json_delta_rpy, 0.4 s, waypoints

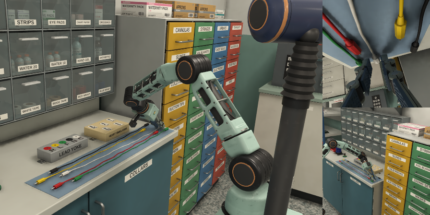R 585 -320 909, 2 -77 -64, 100 2 0, 21. Base. Camera -214 887 1431, 52 -80 -29, -83 -56 6

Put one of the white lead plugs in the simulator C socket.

{"arm": {"position": {"x": 0.4, "y": 0.5, "z": -1.9}, "grip": 0.00}, "base": {"forward": 0.1, "left": 0.0, "turn_left": 0.0}}
